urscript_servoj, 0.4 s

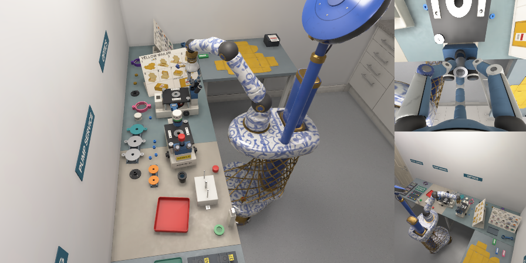R joints 25 34 -34 88 20 65 60, 396 -372 1053, 0 1 -100, -54 -84 0, 21, tips 0 -17 146, 16 9 146, -17 10 146. Torso joints 591. Base. Camera 551 991 2093, -9 -66 -75, -99 14 0
servoj([0.4317, 0.5914, -0.5863, 1.5360, 0.3507, 1.1288, 1.0429])
rq_move(218)
set_thumb([0.000, -0.017, 0.146])
set_index([0.016, 0.009, 0.146])
set_middle([-0.017, 0.010, 0.146])
set_torso([0.591])
set_base([0.000, 0.000, 0.0000])

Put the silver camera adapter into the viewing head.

servoj([0.4286, 0.5964, -0.5846, 1.5413, 0.3520, 1.1186, 1.0444])
rq_move(244)
set_thumb([0.000, -0.003, 0.139])
set_index([-0.002, 0.000, 0.136])
set_middle([0.002, -0.003, 0.135])
set_base([0.000, 0.000, 0.0001])
